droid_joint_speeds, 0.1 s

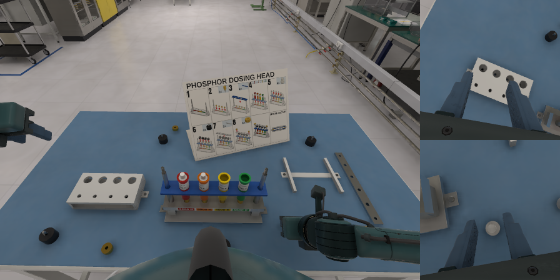R joints 44 63 -94 129 12 -67 -92, 347 -230 49, 50 -1 -87, -2 -100 0, 34. L joints 108 90 -103 125 71 -73 -133, 433 400 304, 51 8 -86, 17 -99 1, 45. Torso joints 480. Base. Head 0 45. Camera 111 0 611, 71 0 -70, 0 -100 0

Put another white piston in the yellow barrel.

[-0.07, -0.04, -0.03, -0.13, -0.09, 0.10, 0.04, 0.69, 0.00, 0.00, 0.00, 0.00, 0.00, 0.00, 0.00, 0.60, 0.000, 0.000, 0.000, 0.00, 0.00, 0.00]
